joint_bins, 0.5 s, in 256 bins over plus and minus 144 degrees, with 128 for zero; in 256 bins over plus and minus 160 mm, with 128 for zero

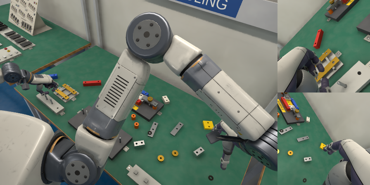R joints 143 19 76 109 -107 -93 -131, 193 -595 325, 0 0 -100, 100 0 0, 96, tips 15 -12 123, 23 106 124, 6 106 125, -10 40 66, -21 39 60. L joints 66 59 -76 111 69 -47 11, 538 175 85, 6 -5 -100, -72 69 -8, 6, tips 18 -32 107, 18 -62 108, 6 -43 74, -10 -40 66, -21 -39 59. Torso joints 665. Base. Camera -131 -368 832, 71 6 -70, 13 -99 4

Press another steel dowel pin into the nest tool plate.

128 128 128 128 128 128 128 255 128 128 128 128 128 128 128 128 128 128 128 128 128 128 128 126 132 130 120 139 131 113 15 128 128 128 128 128 128 128 128 128 128 128 128 128 128 128 128 128 128 128
